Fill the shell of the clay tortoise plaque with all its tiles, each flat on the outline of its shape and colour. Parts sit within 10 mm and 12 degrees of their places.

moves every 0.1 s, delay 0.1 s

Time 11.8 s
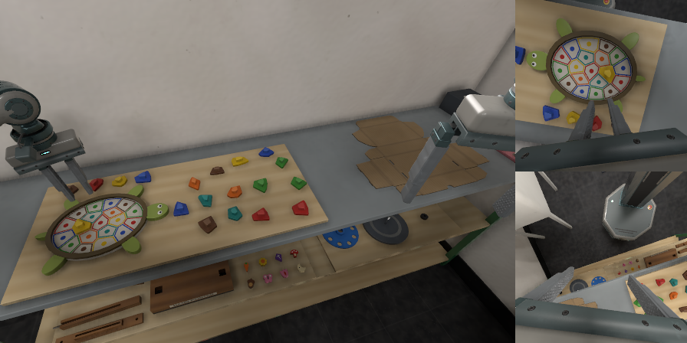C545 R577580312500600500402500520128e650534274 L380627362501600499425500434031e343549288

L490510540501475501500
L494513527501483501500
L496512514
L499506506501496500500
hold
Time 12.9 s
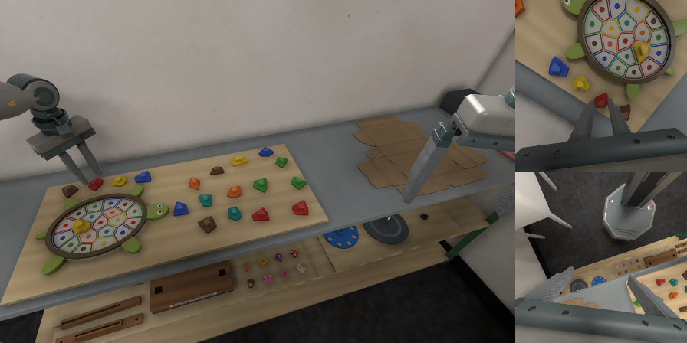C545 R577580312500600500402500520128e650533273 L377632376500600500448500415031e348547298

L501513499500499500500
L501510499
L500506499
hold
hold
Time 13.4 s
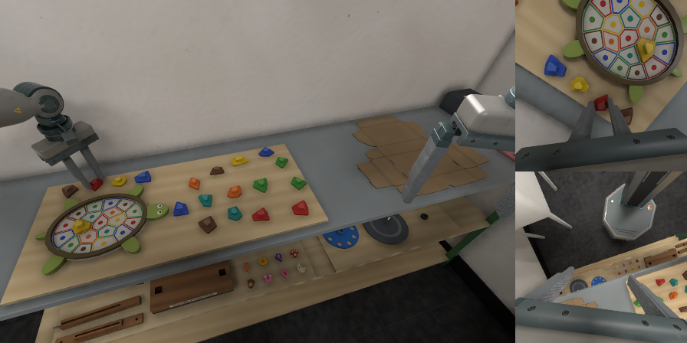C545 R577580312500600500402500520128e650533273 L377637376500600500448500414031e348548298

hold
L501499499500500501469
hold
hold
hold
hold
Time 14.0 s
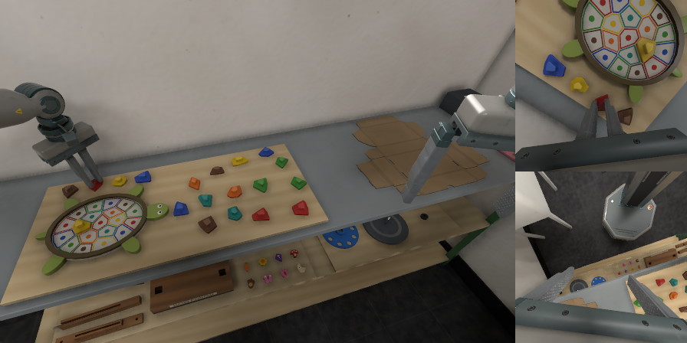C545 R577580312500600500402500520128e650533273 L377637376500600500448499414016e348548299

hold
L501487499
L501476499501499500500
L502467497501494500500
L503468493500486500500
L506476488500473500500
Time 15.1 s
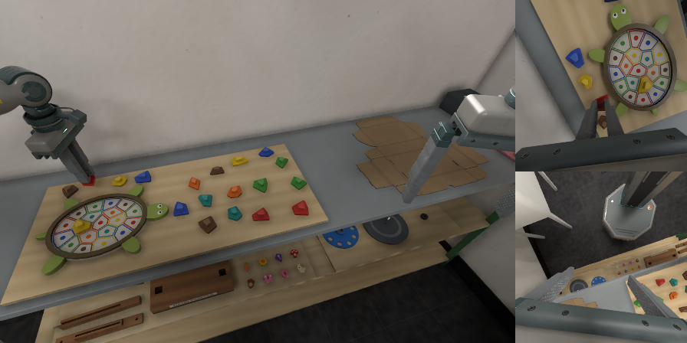C545 R577580312500600500402500520128e650533274 L381625368499600501516501401016e344547292

L512497479500448499500
L511498479500448499500
L511498479500448500500
L511498479500449500500
L512498479499449500500
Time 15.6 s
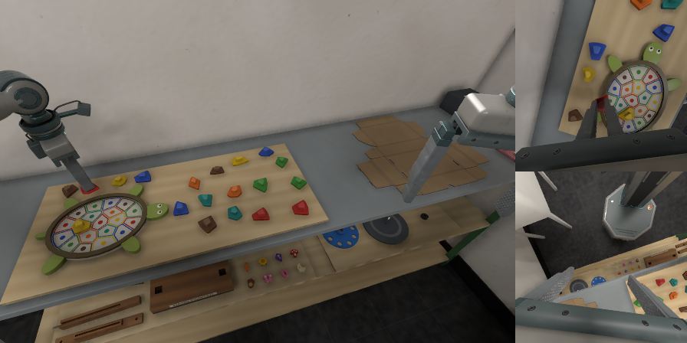C545 R578579312500600500402500520128e650533274 L386624360500600501579501438016e342548287

L512499479499449499500
L512499479500448499500
L511500479500448500500
L511500479500448500500
L512500479500449500500
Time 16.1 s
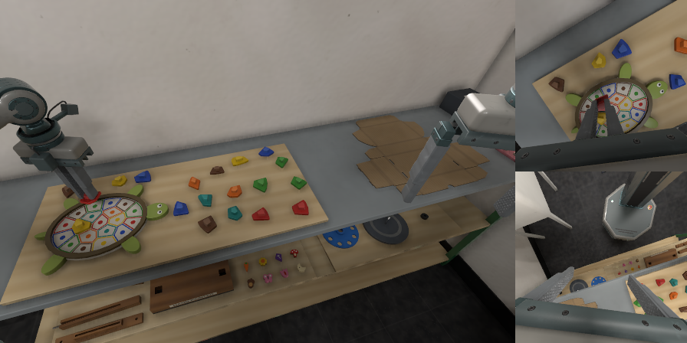C545 R578579312500600500402500520128e650533274 L390624351500600500600500508016e340550282

L512500479500449500500
L511500479500450500500
L510501480499453500500
L509501483499459500500
L507501487500469500500
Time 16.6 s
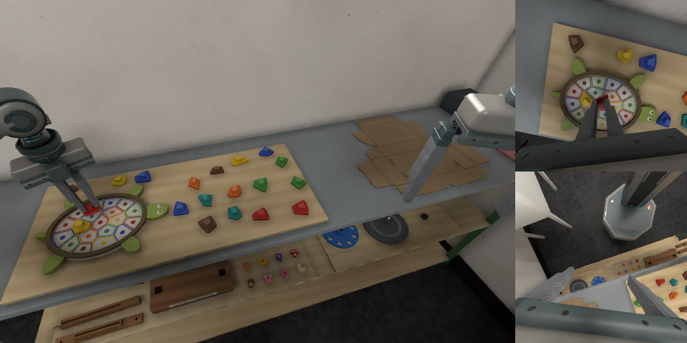C545 R578579312500600500402500520128e650533274 L395625344500600500571500570016e339552279

L505503491500479500500
L503511494500488500500
L501519497
L501517499
L500510499
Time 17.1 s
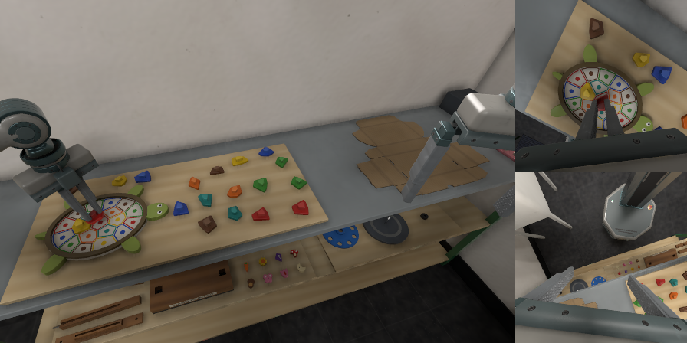C545 R578580312500600500402500520128e650533274 L396630341500600500556500583016e339552279

hold
hold
hold
hold
L501500499
L501502500
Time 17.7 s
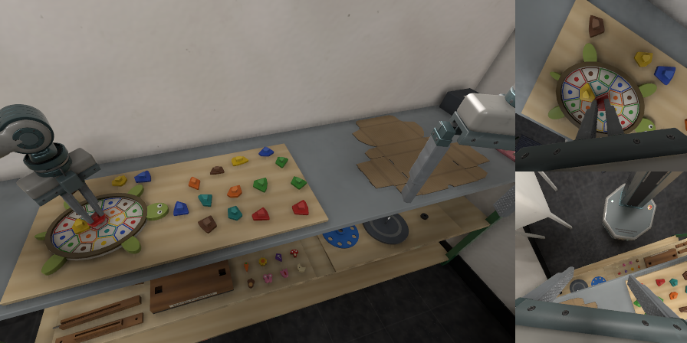C545 R578580312500600500402500520128e650533274 L396631341500600500556500583016e339553279

L501504499
L500506499
L500506499
L500506499
L501505499
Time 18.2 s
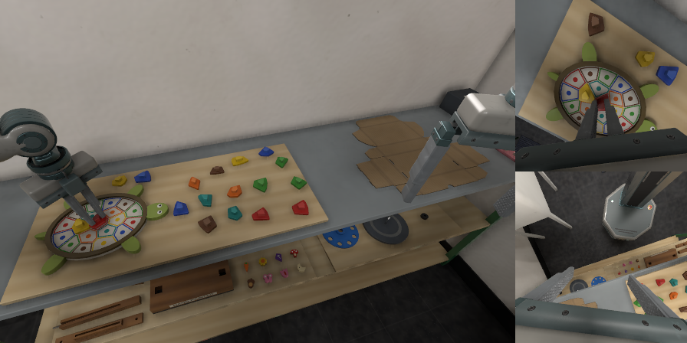C545 R578580312500600500402500520128e650533274 L396634341500600500556500583016e339553279

hold
L501500499500500500510
L500499499500500500507
hold
hold
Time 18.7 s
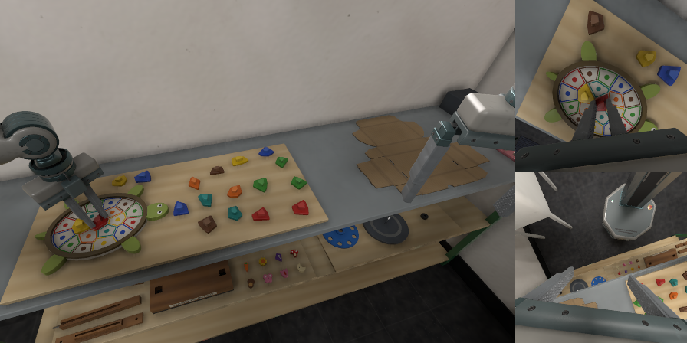C545 R578580312500600500402500520128e650533274 L396635341500600500556500583023e339553279

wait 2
L501487499
L501477501500499500500
L504476509501495500500
L508483520501490500510
L515490539500481500500
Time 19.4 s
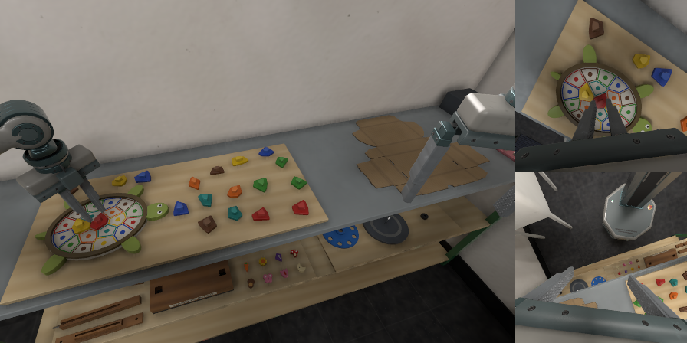C545 R578579312500600500402500520128e650533274 L397628344500600501552500585033e340552281

L521493557500472500500
L525494570500466500500e533483566
L527496573500465500500
L525500568501467500500
L522505558501471500500
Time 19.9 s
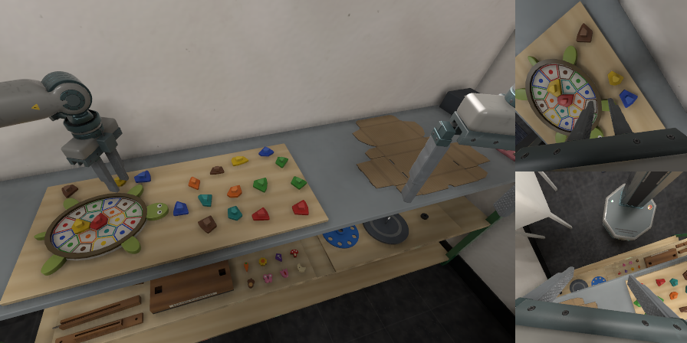C545 R577580312500600500402500520128e650533273 L406627371500600499511501599033e352546306

L516511543501478500500
L511514529501485500500
L506512516
hold
hold
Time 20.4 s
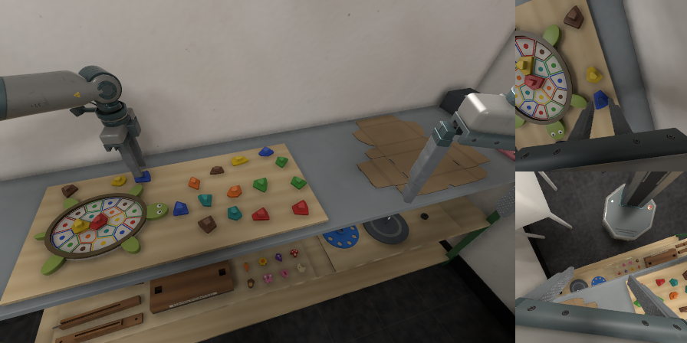C545 R577579311500600500402500520128e650533273 L410632383500600500489501599033e361547316

hold
hold
L500505499
L500512499
L500513499
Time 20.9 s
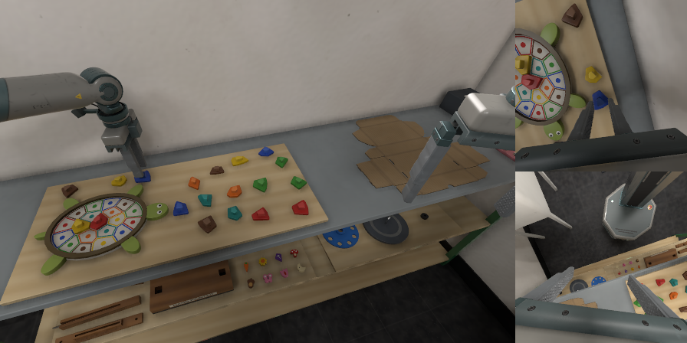C545 R577579312500600500402500520128e650533273 L410633384500600500489500599033e361548316

L500511499
hold
L500503499
hold
hold
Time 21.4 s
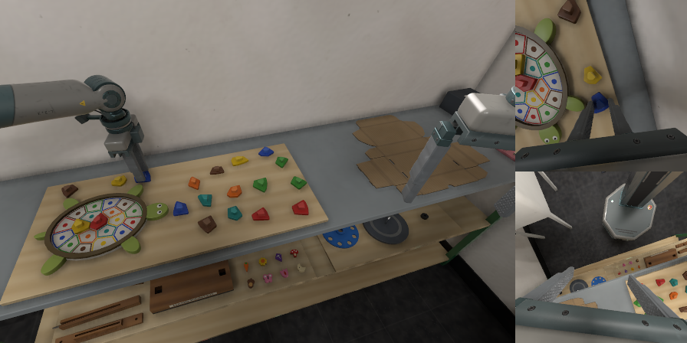C545 R577579312500600500402500520128e650533273 L410637384500600500489500599033e361549317

hold
L501499499500499500466
hold
hold
hold
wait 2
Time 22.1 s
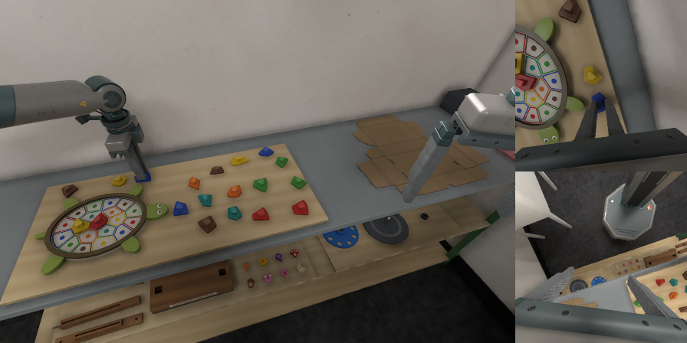C545 R577579312500600500402500520128e650533273 L410637384500600500488500599018e361549317

L500487499e502493502
L500475498500502500500
L498467495500506500500
L495467489500513501500
L490475482500525501500
L485484475500537500500
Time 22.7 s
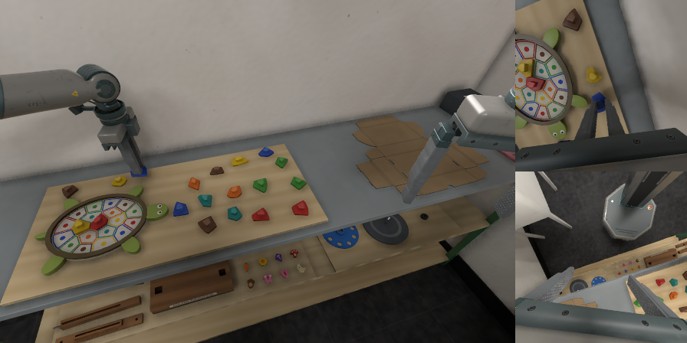C545 R577580312500600500402500520128e650533273 L409627382500600500497500600018e358545313

L482492470500544500500
L481495468500547500500
L482496468500548500500
L482496468500548500500
L482497468499548500500
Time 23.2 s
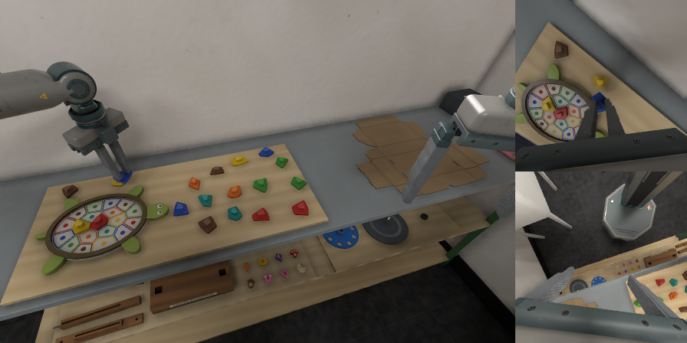C545 R577580312500600500402500520128e650533273 L401624369500600501563499577018e349547301

L482497468499548500500
L481498467500548500500
L481498467500548500500
L481498467500548500500
L482499468500548501500
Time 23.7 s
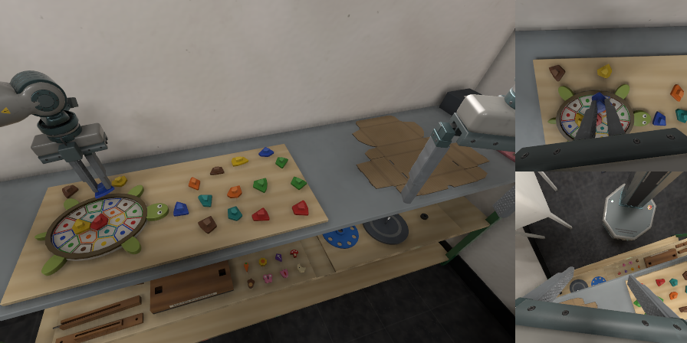C545 R577580312500600500402500520128e650533273 L394624357500600501597499526018e342550287

L482499468500548501500
L482500468500548501500
L481500468499548500500
L481501468499548500500e491509465
Re500502501 L482501468499548500500e492512465
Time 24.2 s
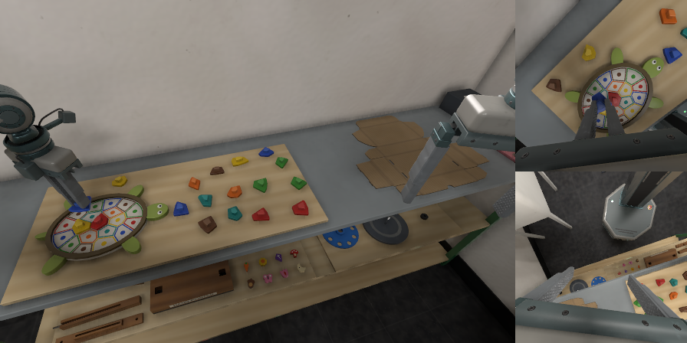C545 R578580312500600500402500520128e650533274 L386624344500600501591500458018e337553272

L482502468500547500500
L484503471500544500500
L486505473500538500500
L489504480500529500500
L493504486499520500500
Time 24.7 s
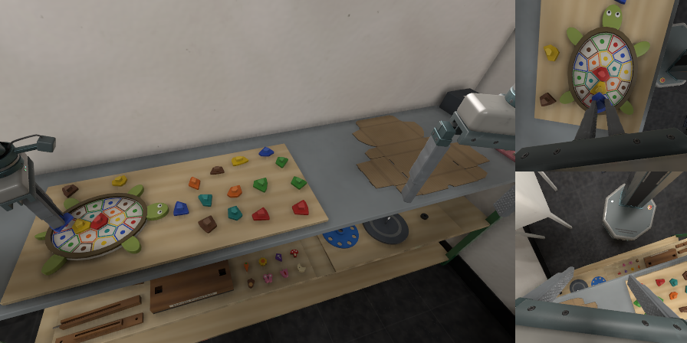C545 R578579312500600500402500520128e650533274 L379625332500600501548500413018e335558258

L496511492
L499518496
L500517498
hold
L500503499501500500500
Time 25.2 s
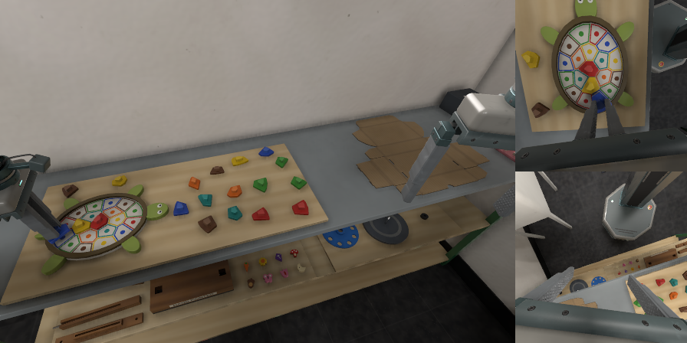C545 R578580312500600500402500520128e650533274 L377631330500600499537499407018e335558257

hold
L501499499
hold
hold
hold
L501498499
